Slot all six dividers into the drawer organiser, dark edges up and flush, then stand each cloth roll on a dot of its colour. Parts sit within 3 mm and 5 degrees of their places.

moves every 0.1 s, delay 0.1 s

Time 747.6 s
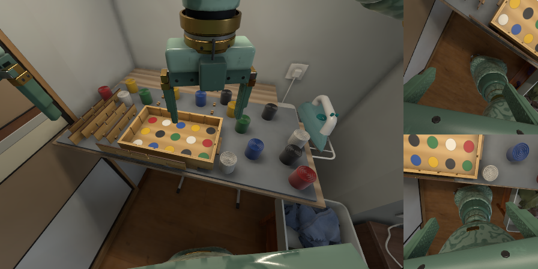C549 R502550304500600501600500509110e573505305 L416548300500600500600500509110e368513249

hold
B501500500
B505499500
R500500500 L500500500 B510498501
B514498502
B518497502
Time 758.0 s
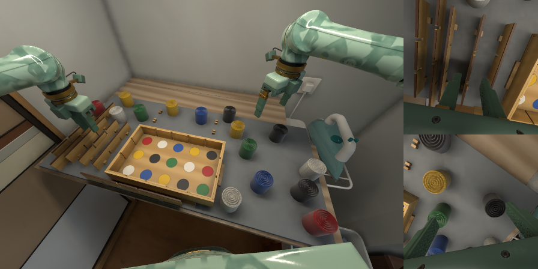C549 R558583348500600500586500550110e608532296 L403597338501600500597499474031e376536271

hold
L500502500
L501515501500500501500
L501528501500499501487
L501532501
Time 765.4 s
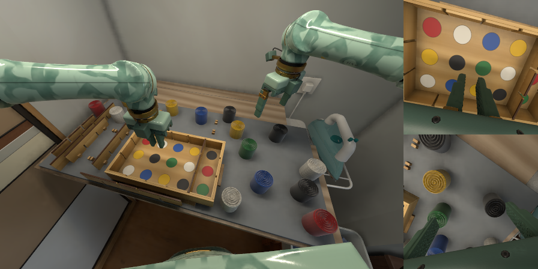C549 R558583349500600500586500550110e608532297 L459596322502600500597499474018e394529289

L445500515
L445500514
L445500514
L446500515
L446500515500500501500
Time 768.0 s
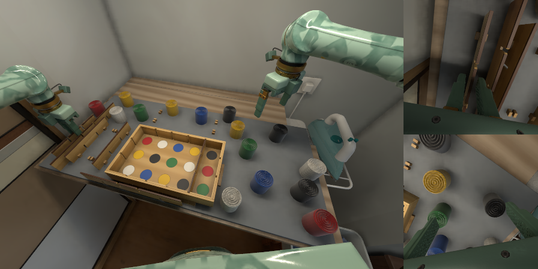C549 R558583349500600500586500550110e608532297 L377612346500600500597500475018e379545274

L500504500
hold
L500500499
L500500499500500500482
hold
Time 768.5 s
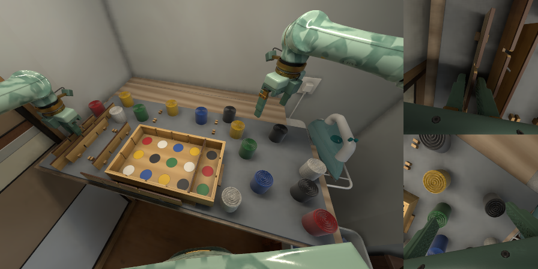C549 R558583349500600500586500550110e608532297 L377615346500600500597500474017e379546275

hold
hold
hold
hold
L500487500
L502474499e496485496
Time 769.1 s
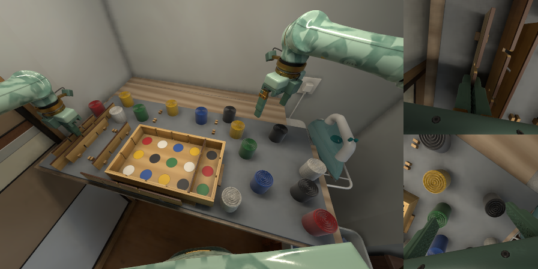C549 R558583349500600500586500550110e608532297 L377614346500600500597500474003e379546275

L513464495e494479495
L527463491
L540473487
L550487485
L554495484
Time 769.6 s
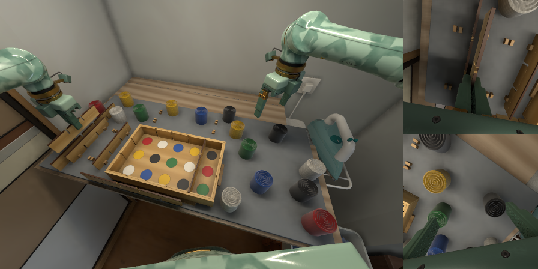C549 R558584349500600500586500550110e608532297 L393598341499600500597501475003e375537271

L555499483
L556499482
L556500482
L555500483
L555500483
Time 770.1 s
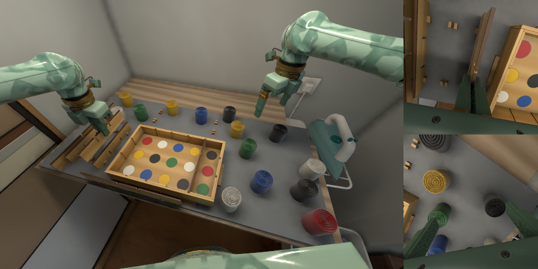C549 R558584349500600500586500550110e608532297 L422598332499600500597501474003e379535275

L556500483
L554501483
L544502486500501500500
L532502490
L517501495
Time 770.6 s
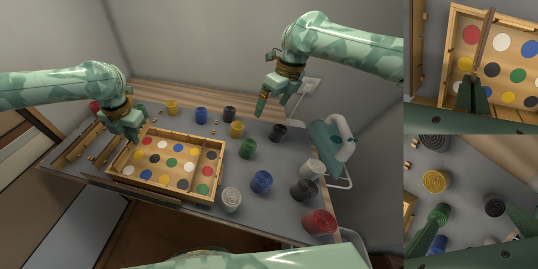C549 R558584349500600500586500550110e608532297 L447599324499600500596501474003e388533284

L505500498
hold
hold
L500503500500499499500
L501506500
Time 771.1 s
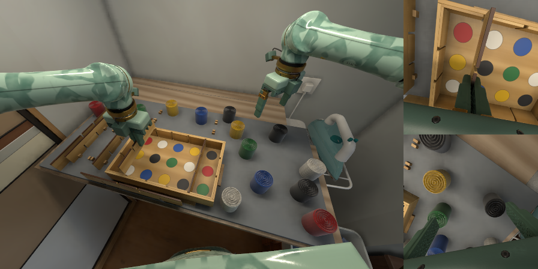C549 R558584349500600500586500550110e608532297 L449600324500600500597500474003e388533285

L501507499
L500506499
L500508499
L500512500
L500516500
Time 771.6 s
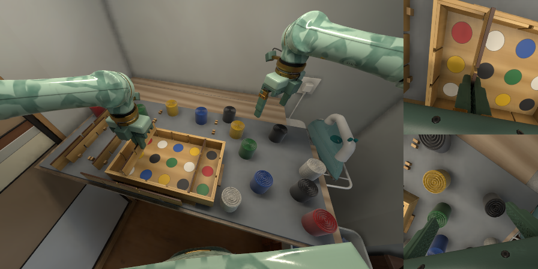C549 R558584349500600500586500550110e608532297 L449605324500600500597500474003e389536285

L500519499
L500518499
L500514499
L500509499
L500505499
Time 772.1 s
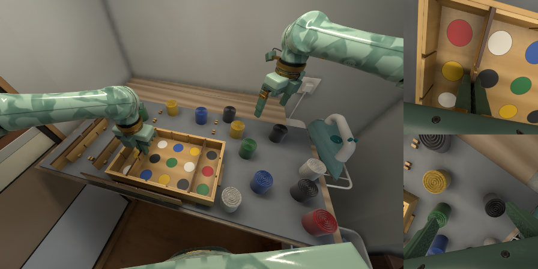C549 R558584349500600500586500550110e608532297 L449613324500600499597499474003e389541285

hold
L500501499
hold
hold
L499501500501500499515
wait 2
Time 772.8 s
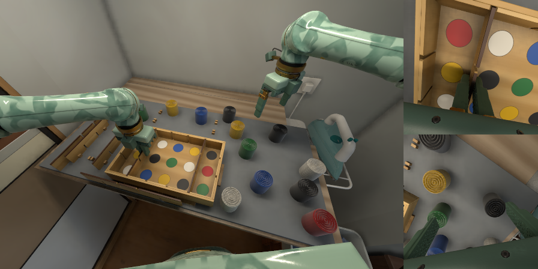C549 R558584349500600500586500550110e608532297 L449614324501600500597499474018e389542285

L501499499500500500500
L501492499
L500480500
L497472498500503500500
L492470494500510500500
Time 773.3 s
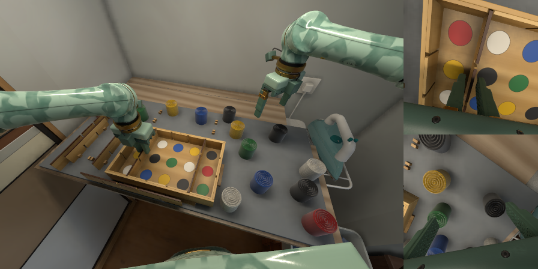C549 R558584349500600500586500550110e608532297 L448607323501600500596499473018e388538284

L488475492500515500500
L486483491500518500500
L485490490499519500503
L484494490499519501500
L484496489500519501504
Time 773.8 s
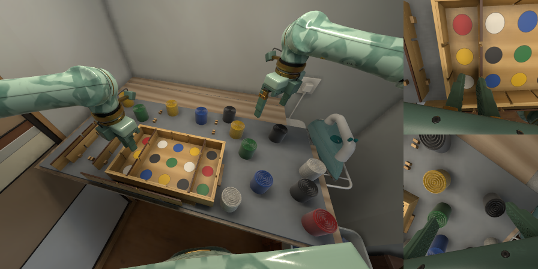C549 R558584349500600500586500550110e608532297 L441598319501600500582499443021e381535278

L484497489500520500500
L484498489500519500500
L485499490500519500500
L485499490500519500504
L485499490499519500500
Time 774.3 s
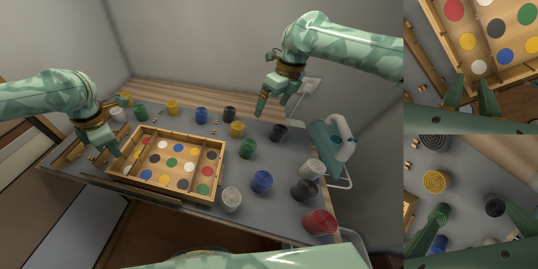C549 R558584349500600500586500550110e608532297 L432597313501600500556499417028e374537269

L484500489499519501500
L484500489500519501500
L484500490500519500503
L484500490500520500500
L484500490500520500500
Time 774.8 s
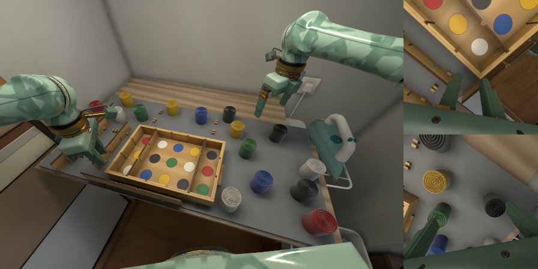C549 R558584349500600500586500550110e608532297 L424597308501600500526499403031e370538262

L485499490500519500500
L485500489500519500500
L484500489500519500500
L485499490500518500500
L486499491500517500500
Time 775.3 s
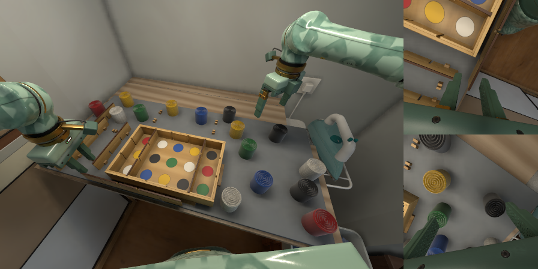C549 R558584349500600500586500550110e608532297 L415597302501600500486500401031e365540250

L490500493500513501500
hold
L499500499499501500500
hold
L500499500500500500500
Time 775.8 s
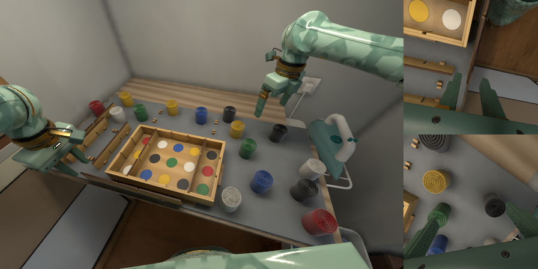C549 R558584349500600500586500550110e608532297 L412597301501600499474499403031e364540247

L501507499
L503522499
L503531499501500500487
L501530499
L500524499
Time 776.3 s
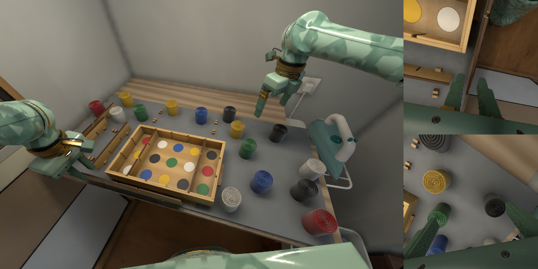C549 R558584349500600500586500550110e608532297 L413609300500600500474500403018e364544248

L500518499
L500511499
L500506500
L500503500
hold
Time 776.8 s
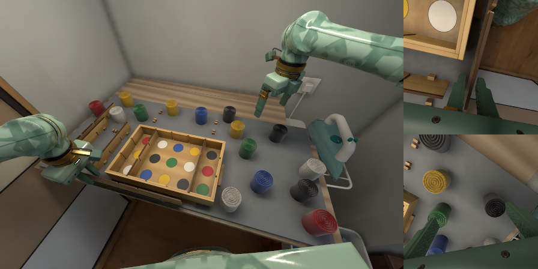C549 R558584349500600500586500550110e608532297 L413615301501600500474500403018e364546248

hold
L500499499500500501482
hold
hold
hold
hold
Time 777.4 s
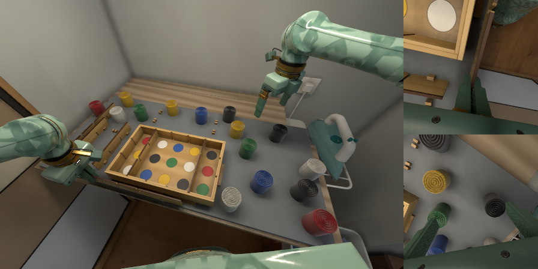C549 R558584349500600500586500550110e608532297 L413615300500600500474500403003e364546248

hold
L501489500
L501477500e499489500
L504464502
L510459507
L524471516
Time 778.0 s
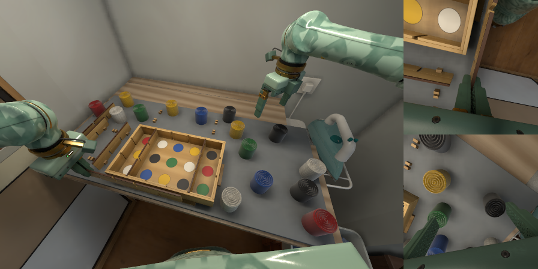C549 R558583349500600500586500550110e608532297 L415601302499600501474501403003e365541250

L537488525
L543498530
L542501529
L534501523
L524502516
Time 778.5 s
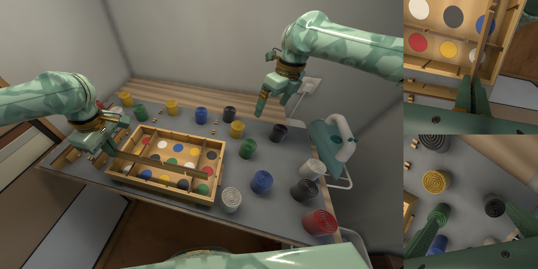C549 R558584349500600500586500550110e608532296 L435598315499600499474499403003e377540273

L513502508
hold
hold
L499499499500501499500
hold
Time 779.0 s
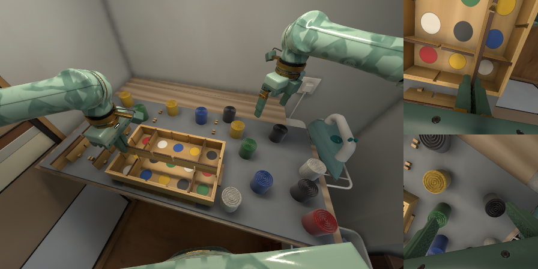C549 R558583349500600500586500550110e608532297 L439599318500600500474500404003e379541276

hold
L501502499
L501505498
L501506498500500499500
L500507499
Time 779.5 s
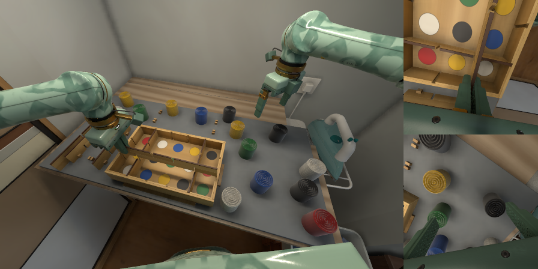C549 R558584349500600500586500550110e608532297 L439601317500600500474500404003e379542276

L500509499
L500511499
L500515500
L500519500
L500519499
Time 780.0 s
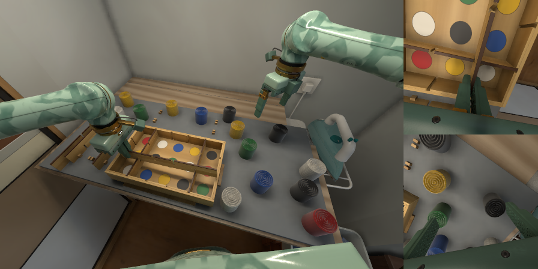C549 R558583349500600500586500550110e608532297 L439608317502600499474500404004e379546275

L501515499
L500516499
L500514500
hold
L500509499
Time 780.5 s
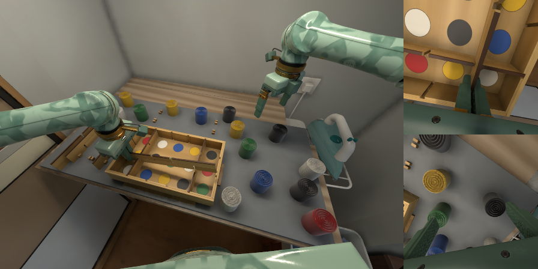C549 R558584349500600500587500550110e608532297 L439611318501600500473501404003e380548276

hold
hold
L500499499
L500491499
L500483500
L501478499
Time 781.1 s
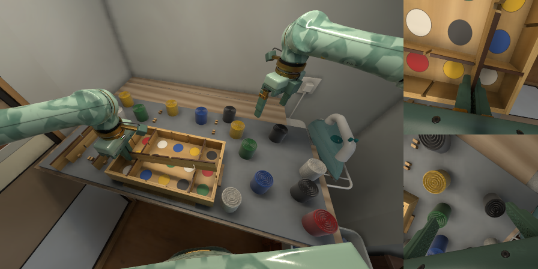C549 R558583348500600500586500550110e608532296 L439608317501600500474500404003e379546275

L501478499
L500480500
L500488500
hold
hold
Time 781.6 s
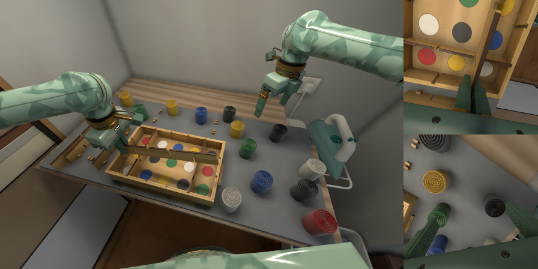C549 R558583349500600500586500550110e608532297 L439600317501600500474500404003e379542275

hold
L499497500502499506500
L498494501503499511500
L498493500503500513500
L498496500503500512500
L499506500502500508500
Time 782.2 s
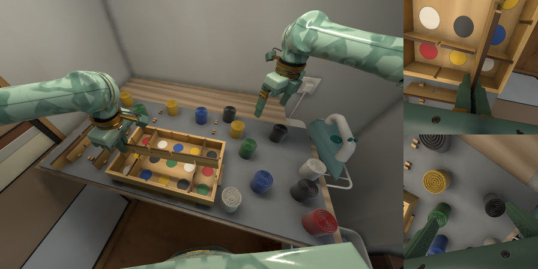C549 R558583349500600500586500550110e608532297 L438598318485599504474500403003e383537280

L500514499
L500514499
L500509500
L500509500
L501511499
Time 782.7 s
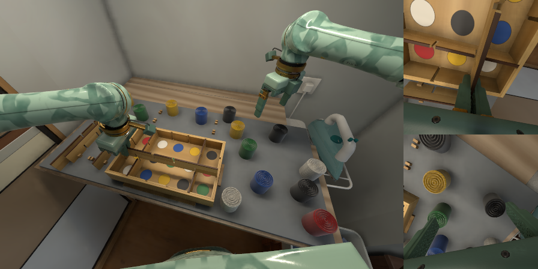C549 R558583349500600500586500550110e608532297 L438604318480598505474500403003e385540282

L500516499
L500519499
L500518499
L500514500
L500509500
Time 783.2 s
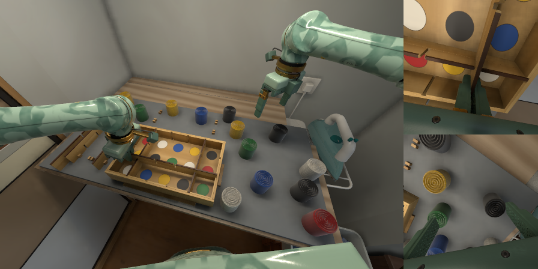C549 R558583349500600500586500550110e608532297 L438613318481598505474500403003e385546282

L500505499
L500502499
hold
hold
L500500500500500500515
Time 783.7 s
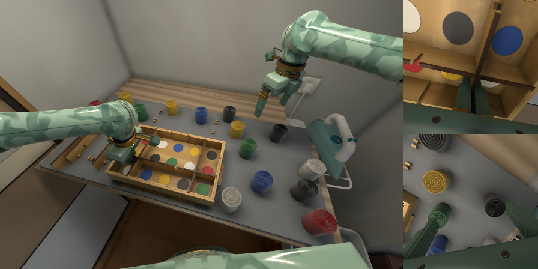C549 R558583349500600500586500550110e608532297 L438615318481598505474500403003e386547282

hold
hold
L500500499
L500494499
L500482499
L497470502501498500500
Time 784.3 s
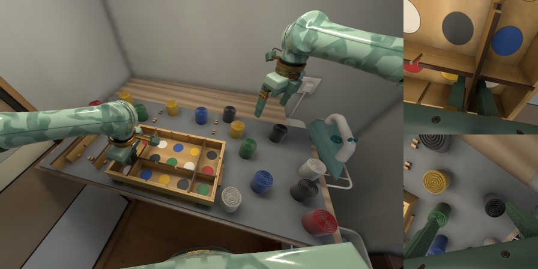C549 R558583349500600500586500550110e608532297 L438614317481598505474500403018e385545281

L493463504501493499500
L488465507501488498500
L483475510501484498500
L480485512500483498500
L479490513501482498500
